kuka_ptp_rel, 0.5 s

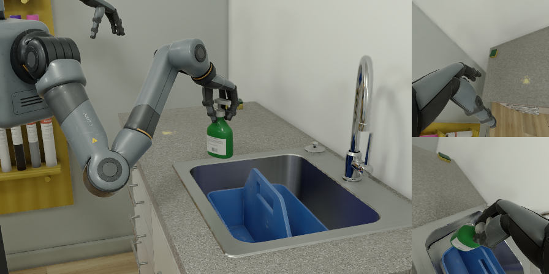R joints -7 33 23 139 36 -93 15, 446 -405 352, 9 0 -100, 99 -11 9, 18, tips 16 28 124, 25 62 125, 6 63 124, -13 56 121. L joints 102 84 -74 109 -92 77 -130, 528 156 530, 0 0 -100, -100 0 0, 96, tips 17 13 122, 29 -106 123, 6 -107 125, -18 -107 121. Torso joints 738. Camera -530 -1178 716, 72 61 -32, 64 -77 -1

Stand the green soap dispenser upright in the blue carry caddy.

R: PTP_REL {A1 -6.87, A2 -3.15, A3 13.87, A4 -1.62, A5 -3.07, A6 -0.52, A7 1.50}
R: GRIP(3.1)
